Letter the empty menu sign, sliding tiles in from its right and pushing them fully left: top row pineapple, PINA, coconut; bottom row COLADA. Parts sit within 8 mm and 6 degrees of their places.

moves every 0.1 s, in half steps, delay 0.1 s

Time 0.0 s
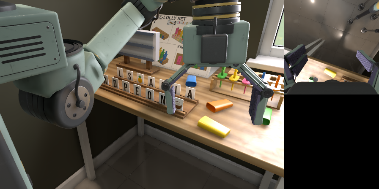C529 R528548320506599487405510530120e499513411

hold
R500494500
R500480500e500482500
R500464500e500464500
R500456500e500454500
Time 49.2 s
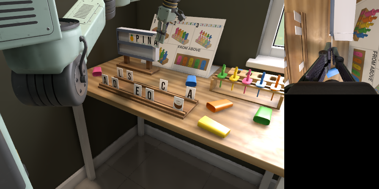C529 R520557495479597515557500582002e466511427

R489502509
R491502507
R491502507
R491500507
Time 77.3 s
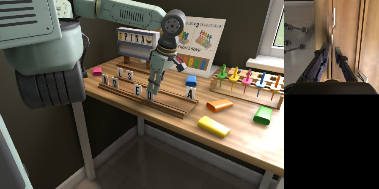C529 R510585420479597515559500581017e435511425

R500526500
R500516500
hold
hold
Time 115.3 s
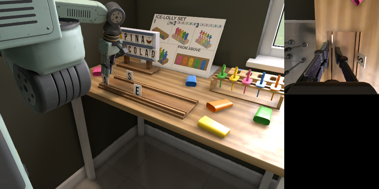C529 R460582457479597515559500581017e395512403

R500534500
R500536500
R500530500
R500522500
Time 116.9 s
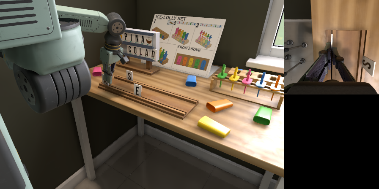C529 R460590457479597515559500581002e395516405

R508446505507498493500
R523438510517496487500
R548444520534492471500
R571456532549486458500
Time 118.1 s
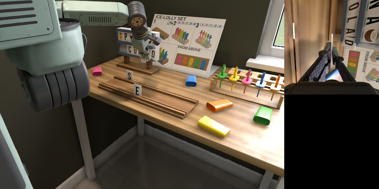C529 R505572480514581557544443569002e407519416

R597508532465504533500
R582504519457500538500
R563502513457500538500
R549498512459500534500
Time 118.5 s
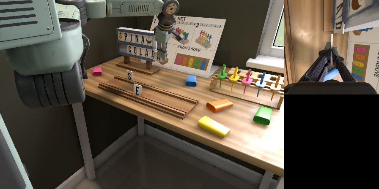C529 R524574487493594533556476579002e441517428

R527500512468500527500
R499500516483500513500
R481500518
R483500511
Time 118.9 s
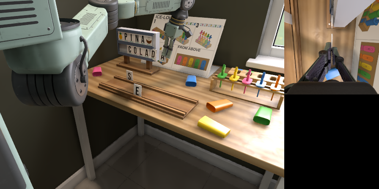C529 R527573490479597514557501582002e467519429

R496500502502500500500
hold
hold
R498500502
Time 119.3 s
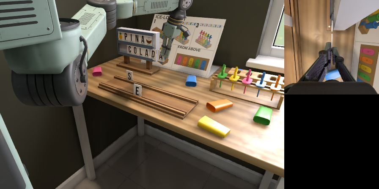C529 R526573491479597515558500582002e466519429

hold
R496500504
R493500507
R491500507
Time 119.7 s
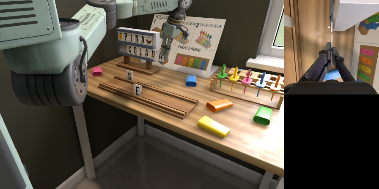C529 R526573491479597515558500582002e466519429

R491500507
R491500507
R491500507
R491500507
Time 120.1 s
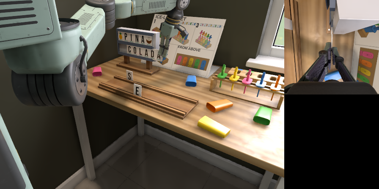C529 R524573493479597515557500582002e465519429

R491500507
R491500507
R491500507
R491500507
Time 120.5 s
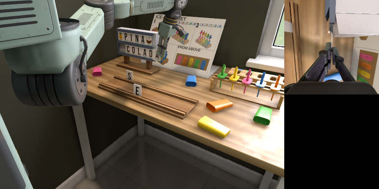C529 R522573494479597515558500582002e464519429

R491500507
R491500507
R491500507
R489500509
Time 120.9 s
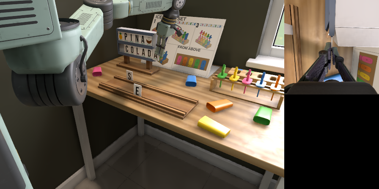C529 R520573496479597515558500582002e463519430

R489500507
R491500507
R491500507
R491500507
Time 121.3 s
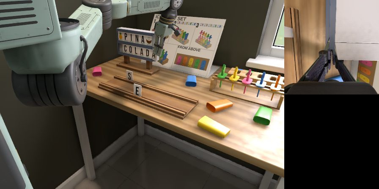C529 R518573497479597515558500582002e462519430

R492500505
R498500502
hold
hold
R498500502500500500540
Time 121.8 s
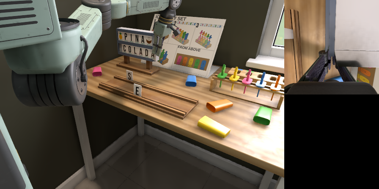C529 R517573498479597515558500582002e461519430

hold
hold
hold
hold
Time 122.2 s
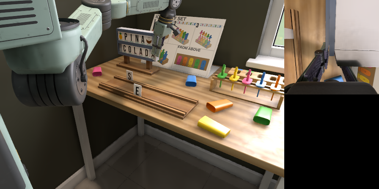C529 R517573498479597514558500582021e461519430

hold
hold
hold
R500500502502498502500
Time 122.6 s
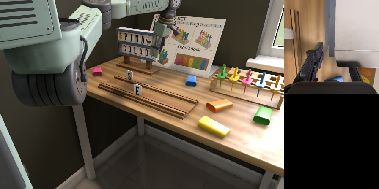C529 R517573498479597514558500582044e461519430

R508506495507500507500
R519514490511502513500
R529520484511502517500
R531520483512502519500
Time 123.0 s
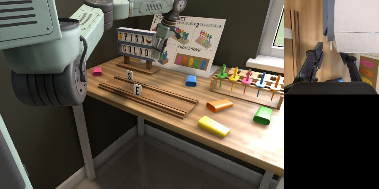C529 R519575497473594520558500581045e463519430

R532518493511502515500
R531516505509502511500
R520510518
R508504521
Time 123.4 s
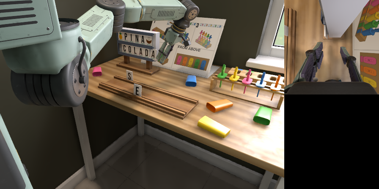C529 R526579496464589526559500581046e472521429

R499500516502500500500
hold
hold
hold
hold
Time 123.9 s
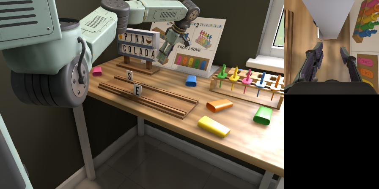C529 R526579499463589527559500581046e476522428

R496498502
R494496504
R492494505
R492496505
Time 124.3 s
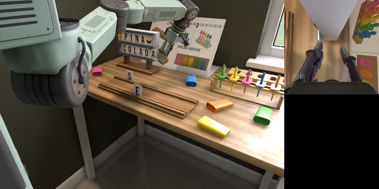C529 R525579499464589527559500581046e475522428

R491498507
R491500509
R491500507
R491500507
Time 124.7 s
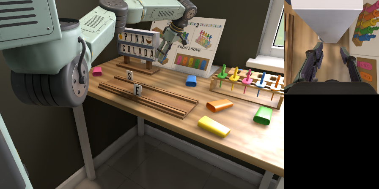C529 R523578501464589527559500581046e474522428

R491500507
R491500507
R491500507
R491500507
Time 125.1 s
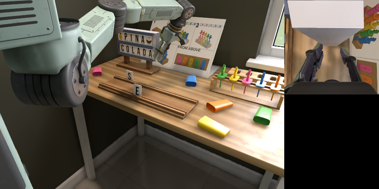C529 R521578502464589527559500581046e473522429

R491500507
R491500507
R491500507
R493500507
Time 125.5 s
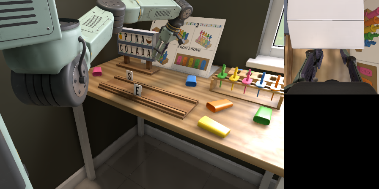C529 R519578503464589527559500581046e472522429

hold
hold
hold
R507502493500500502540
R523500482502500502540
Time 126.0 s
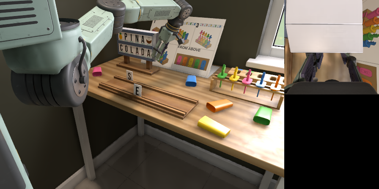C529 R519578504464589527559500581046e472522429

R540496469506504500540
R545486456514506497540
R532472445528508498540
R517462436538508497540e440450497
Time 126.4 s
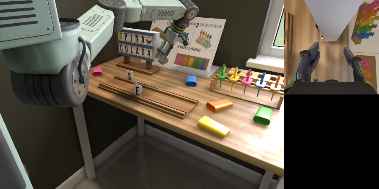C529 R526577498465588532561496579068e472520428

R498456426534504499540e443450493
R481452419522496504534
R472452424511490507500
R469454436500486506500
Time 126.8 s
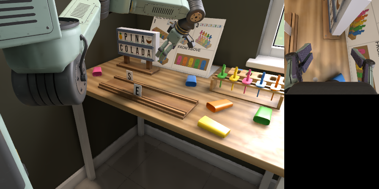C529 R526568482466578553563477574103e461509427

R476462450496488504500
R491474463
R500486478
R499496490498498500500
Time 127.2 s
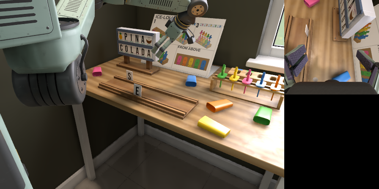C529 R522561472461576551559478578119e458502424

R500500498
hold
hold
hold
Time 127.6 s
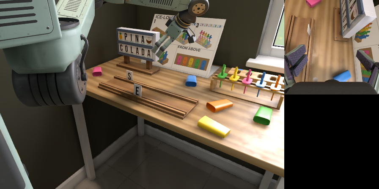C529 R522560470460577550558479579119e458502424

hold
hold
hold
hold
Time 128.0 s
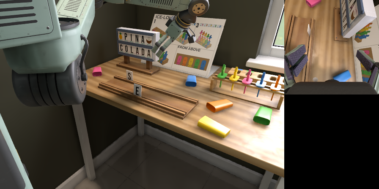C529 R522560470460577550558479579119e458502424

hold
hold
hold
hold
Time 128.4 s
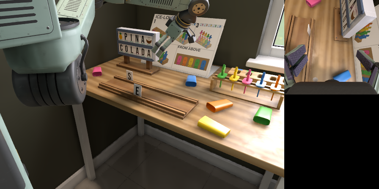C529 R522560470460577550558479579119e458502424

done
